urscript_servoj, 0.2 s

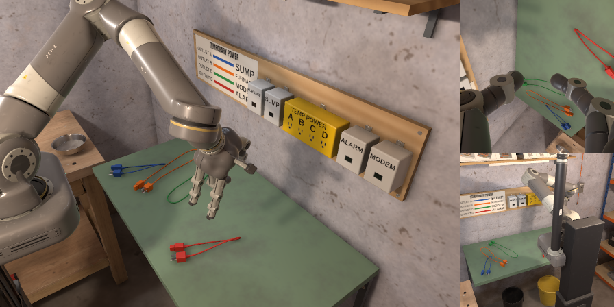R joints -33 55 -88 128 -53 -108 -75, 529 -144 358, 49 32 -81, -82 -15 -56, 35, tips 0 -30 176, 30 123 159, 0 28 178, -30 123 159. Torso joints 986. Camera 150 -733 887, 44 70 -57, 84 -54 -1
servoj([-0.5720, 0.9621, -1.5345, 2.2282, -0.9302, -1.8845, -1.3083])
rq_move(197)
set_thumb([0.000, -0.030, 0.176])
set_index([0.030, 0.123, 0.159])
set_middle([0.000, 0.028, 0.178])
set_ring([-0.030, 0.123, 0.159])
set_torso([0.986])

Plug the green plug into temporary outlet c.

servoj([-0.5730, 0.9709, -1.3909, 2.1914, -0.9693, -1.7969, -1.1880])
rq_move(196)
set_thumb([0.000, -0.031, 0.176])
set_index([0.030, 0.125, 0.157])
set_middle([0.000, 0.027, 0.178])
set_ring([-0.030, 0.125, 0.157])
